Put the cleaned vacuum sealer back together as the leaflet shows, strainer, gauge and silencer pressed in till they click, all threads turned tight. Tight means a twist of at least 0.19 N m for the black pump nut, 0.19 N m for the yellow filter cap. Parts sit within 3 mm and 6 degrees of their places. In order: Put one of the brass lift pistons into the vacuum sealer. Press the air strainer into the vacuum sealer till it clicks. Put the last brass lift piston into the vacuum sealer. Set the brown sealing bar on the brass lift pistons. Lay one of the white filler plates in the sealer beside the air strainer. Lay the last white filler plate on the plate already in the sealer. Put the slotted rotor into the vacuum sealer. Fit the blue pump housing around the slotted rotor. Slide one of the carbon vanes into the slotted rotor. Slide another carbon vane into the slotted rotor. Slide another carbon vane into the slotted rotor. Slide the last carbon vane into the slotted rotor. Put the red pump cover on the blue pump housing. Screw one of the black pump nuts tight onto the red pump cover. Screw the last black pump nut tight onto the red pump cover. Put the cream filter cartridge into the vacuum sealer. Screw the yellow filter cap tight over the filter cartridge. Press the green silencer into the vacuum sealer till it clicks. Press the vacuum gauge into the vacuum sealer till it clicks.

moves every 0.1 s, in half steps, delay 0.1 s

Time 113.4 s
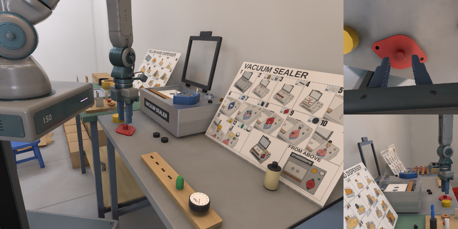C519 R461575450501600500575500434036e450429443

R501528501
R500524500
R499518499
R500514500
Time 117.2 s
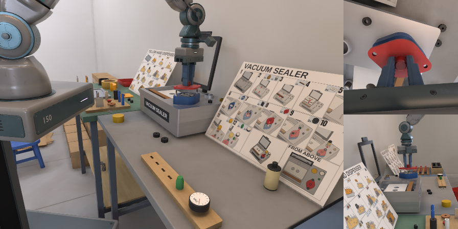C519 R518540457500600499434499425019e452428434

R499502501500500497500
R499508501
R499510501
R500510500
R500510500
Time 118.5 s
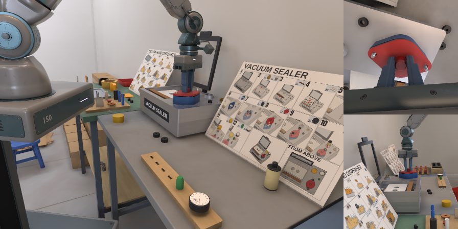C519 R517546457501600500434501425019e454430435

hold
R500500500500500500511
hold
hold
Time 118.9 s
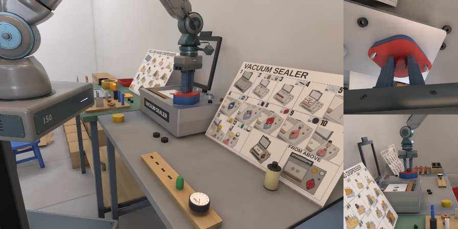C519 R517546457501600500434501425030e454430435

hold
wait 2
R500480500
R497460500500498500500
R486454491500482500500
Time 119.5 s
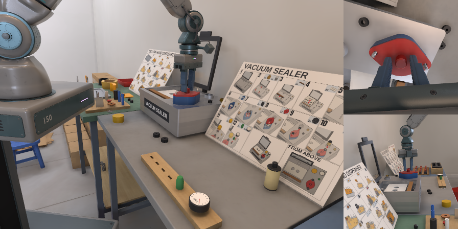C519 R517544457501600500434501425030e453429435

R475460482500464500500
R466474474500448500500
R458488471500438500506
R455502471499436501500
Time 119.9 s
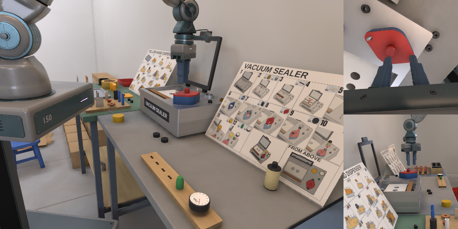C519 R512537453502600500459501409032e447424430

R456512470499436501500
R456522470501436501500
R456532470501434501500
R455548468500434500500
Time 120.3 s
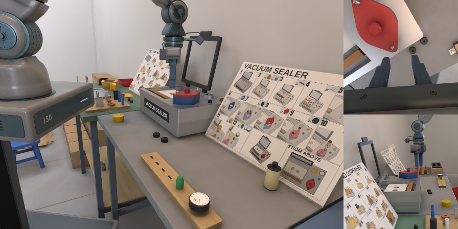C519 R502540447501600501505501400036e443420423

R456564470500436500503
R460588471499442501500
R464608476499448501500
R474610483500462500500
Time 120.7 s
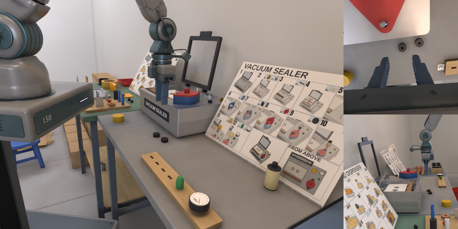C519 R493556440500600500548500412039e448422419

R485598489500478500500
R493578495500490500500
R499558499
R499530499
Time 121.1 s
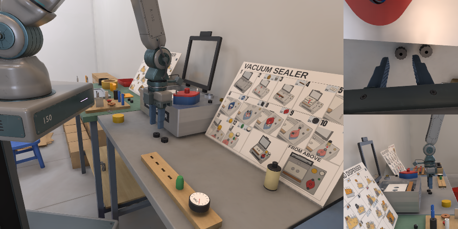C519 R491575439500600500561500421039e461434422

R500510500
R500500500
hold
R500500500
R500508500
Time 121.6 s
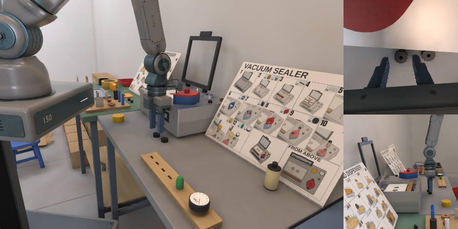C519 R490578439500600500561500421039e464436424

R500518500499500499500
R500520500
R501518501
R501514499
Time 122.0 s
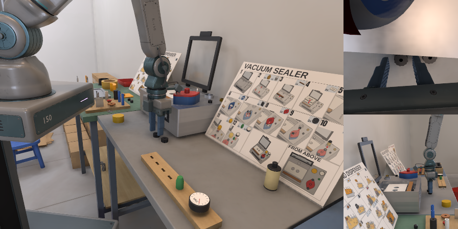C519 R490581439501600500561499421039e465439426

R500512500
hold
R500502500
hold
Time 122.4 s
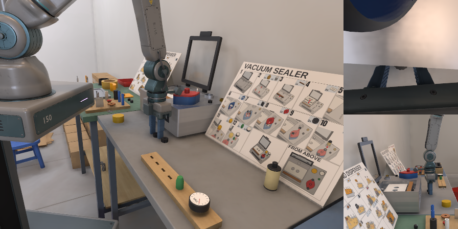C519 R491583439501600500561499421039e467440427

R500500500500500500461
hold
hold
hold
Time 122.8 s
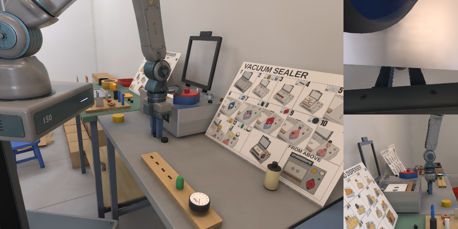C519 R491583439501600500561499421023e467441427

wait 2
R500488500
R500472500
R500442500
R503414500500496500500
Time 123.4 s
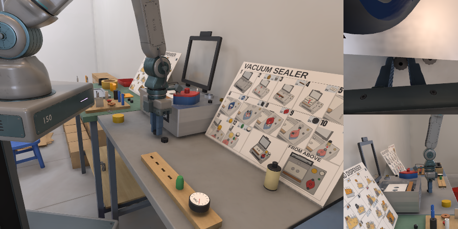C519 R491579439501600500561499421023e465438426

R508390506501484501500
R515382511501470501500
R526390517500454500500
R533408521500442500500
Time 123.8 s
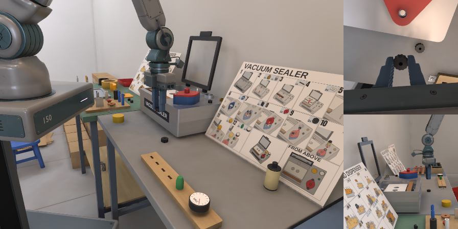C519 R493556440501600500572499431023e452425418

R537430523500436500500
R537446523501434501500
R534460523501434501500
R536470522500436500500
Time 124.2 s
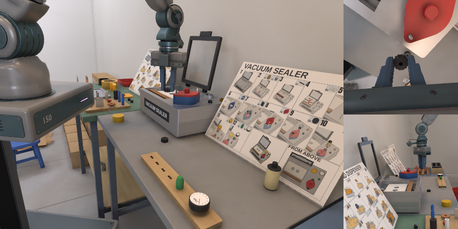C519 R500542445500600500596500471023e447422412

R537478523500436500500
R536482524500436500500
R536488522501436499500
R536490522501436499500
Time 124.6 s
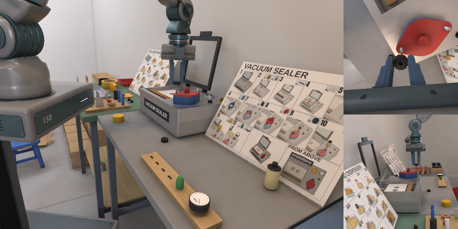C519 R508537450500600500598500518023e451425409

R536494524500436500500
R536498524500436500500
R536502524501436499500
R536504522501438499500
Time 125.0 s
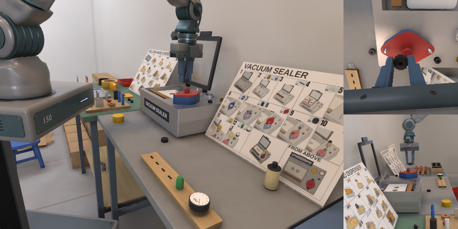C519 R516536455500600500579500561023e457430407

R536506522500436500500
R534510523500436500500
R532514520500442500500
R526514517500450500500
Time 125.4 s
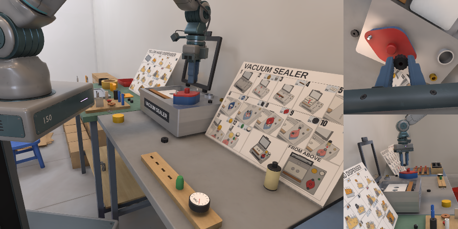C519 R523538459499600500544500590023e465438406

R521516514501462499500
R515516511501472499500
R508512506
R503504503500496500500
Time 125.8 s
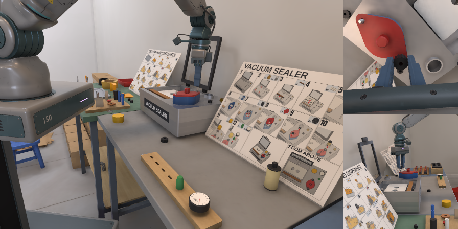C519 R527541462500600500520500598023e470444406

R500500500
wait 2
R500504500499500499500
R500508500
R501510501
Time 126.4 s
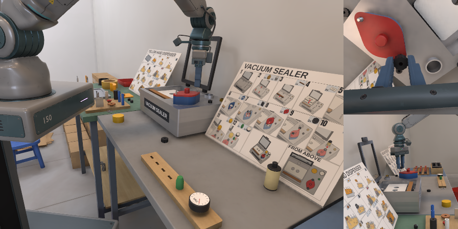C519 R527541462500600500519500598023e471445407

R500512500
R500512500
R499510499
R500510500
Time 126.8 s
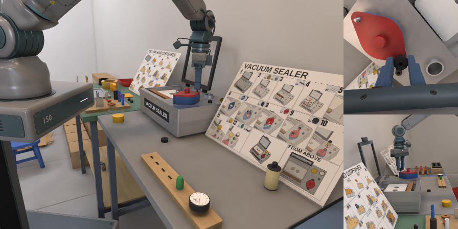C519 R528544462500600500519500598023e472446407

R500508500
R500504500
hold
hold
R500502500500528500500
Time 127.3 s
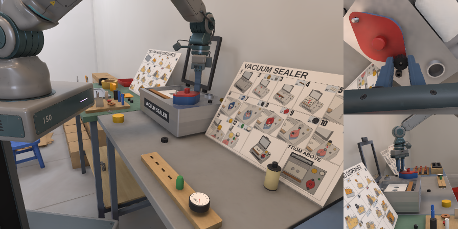C519 R528545462500600500519500598023e472446407

R500502500500558500500e495492510
R500502500499584499500
R500502500499602499500
R500502500500612500500
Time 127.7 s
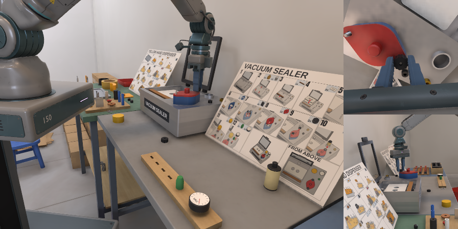C519 R528545462501600500553500585022e471445410

R500502500499612501500
R501502499499612501500
R501502499499614501500
R501502499499614501500
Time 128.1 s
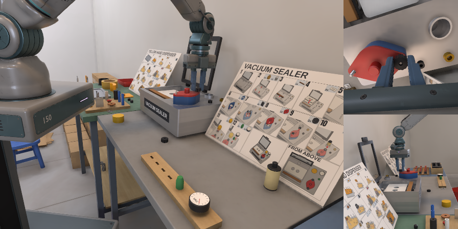C519 R528545462500600499598500520022e468441417

R500502500499612501500
R500502500499612501500
R500502500499612501500
R501502499500614500500
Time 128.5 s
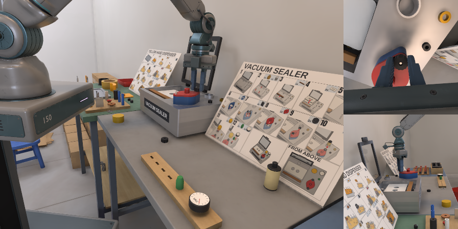C519 R528545462499600499581500442022e465438424

R500502497500614500500
R500502497499612501500
R499502499499612501500
R499502499499612501500e490498528
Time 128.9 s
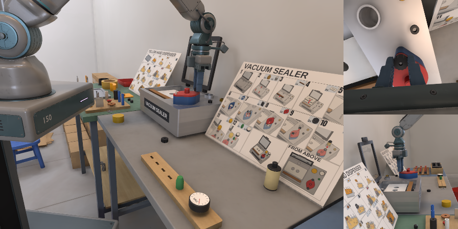C519 R528545462499600500512501401022e463437431

R499502499499612501500
R499502499499612501500
R499502499499614501500
R499502499499614501500
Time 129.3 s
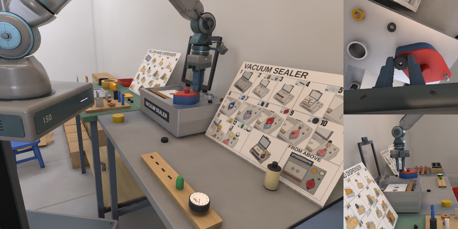C519 R527545462500600501436501424022e460436437

R499502499499612501500
R499502499497612503500
R499502499497612503500
R499502499499604501500
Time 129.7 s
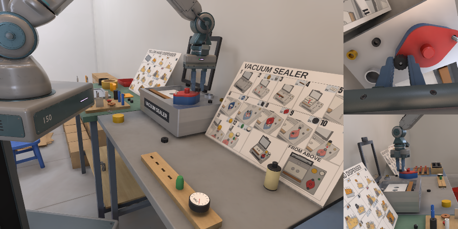C519 R527545462500600501400500496022e457436445

R500502500499590501500
R500502500499568501500
R500502500500544500500
R500502500500522500500
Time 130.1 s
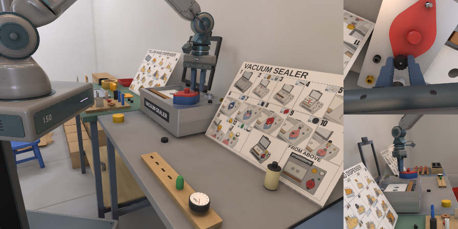C519 R527545462500600501418500558022e455438451

hold
hold
R499502499499498501511
R499502499499494501500
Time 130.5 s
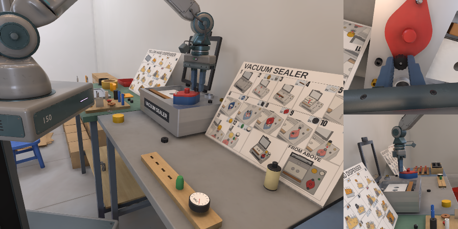C519 R527545462501600501425500566022e455438452

R500502500499470501500
R503498500500442500500
R501496499500416500500
R500498500500398500500
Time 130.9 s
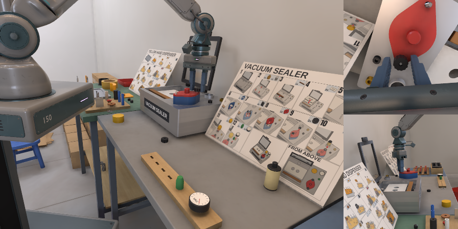C519 R527546462500600500413500548033e456438451

R500500500500388500500
R500500500500388500500
R500500500503388500500
R500500500501388501500
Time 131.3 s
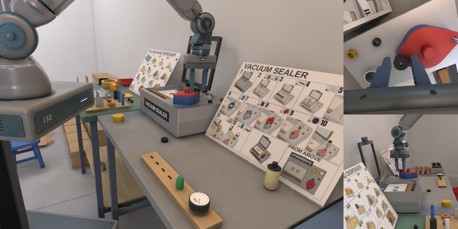C519 R528546462500600499404500473033e458437444

R499500499500386500500
R500500500500386500500
R500498500500388500500e516502458
R500500500501388501500
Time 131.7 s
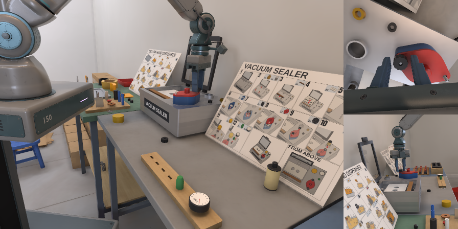C519 R527546462500600500455500411033e460436437

R499500499501388501500
R500500500500388500500
R500500500501388499500
R500500500500388500500
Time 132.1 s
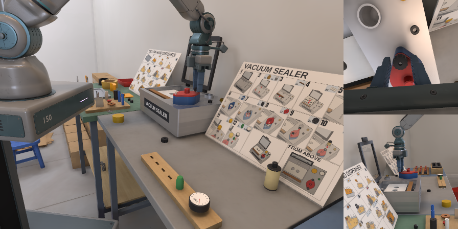C519 R528545462500600500534500406033e464437428

R499500499500388500500
R500500500500386500500
R500500500501386501500
R500500500500388500500
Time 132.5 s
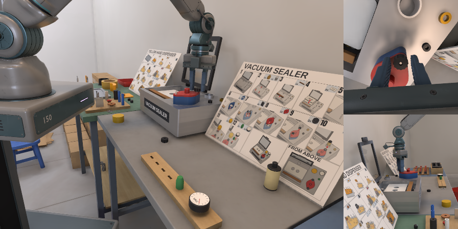C519 R528545462500600500592499462033e466439421

R500502500500388500500
R499500501500388500500
R500500500501388501500
R500500500501388501500
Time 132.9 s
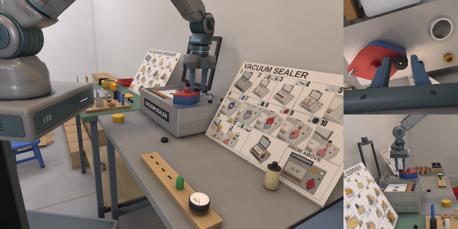C519 R528546462500600499591500542033e469442415

R500500500501396499500
R500500500501410499500
R499500499500432500500
R501500499500456500467
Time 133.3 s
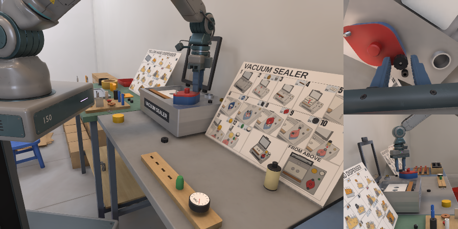C519 R528545462500600500538500592033e472446408

R500500500500478500500
hold
hold
R499500499500506500500
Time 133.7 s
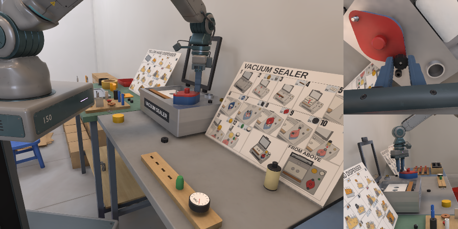C519 R528545462500600500518500598023e473447407

R499500499500528500500
R499500499500556500500
R499500499500584500500
R499500499500602500500
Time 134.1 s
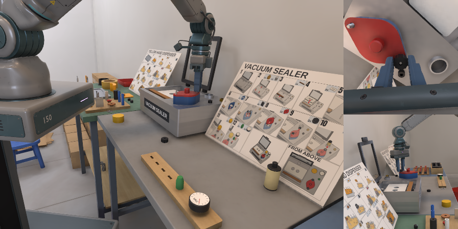C519 R528546462500600500537500593023e472446408

R499500499500612500500e487484528
R500500500500614500500
R500500500499612501500
R500500500499612501500
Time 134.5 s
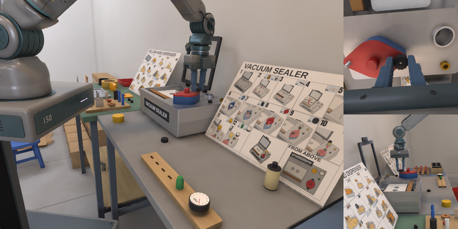C519 R528546462500600500592500540023e469442414

R500500500500614500500
R500500500500614500500
R500500500499612501500
R500500500499612501500
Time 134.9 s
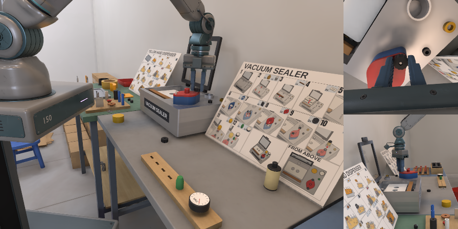C519 R528546462500600500591500459023e466439422

R500500500500612500500
R500500500500614500500
R501500499500614500500
R501500499500612500500
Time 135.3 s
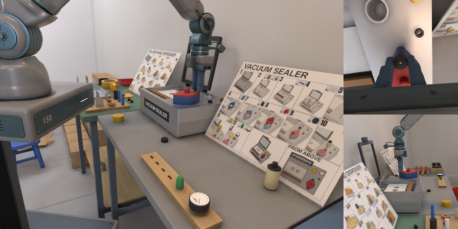C519 R527546462500600500532500405023e463437429

R501500499499612501500
R501500499499612501500
R501500499500612500500
R501500499500614500500e490500528
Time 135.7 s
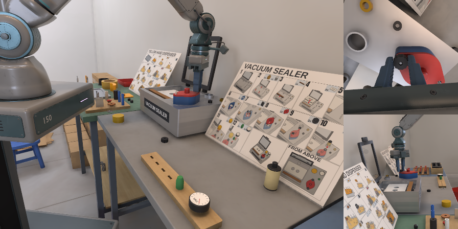C519 R527546462500600500453500412023e460436437

R501500499499614501500
R501500499499612501500
R500500497499612501500
R500500497499612501500
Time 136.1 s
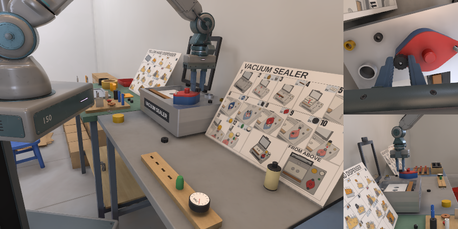C519 R527546463500600501403500475023e458437443

R500500497499604501500
R500500497499592501500
R500500497499568501500
R499500499499544501500
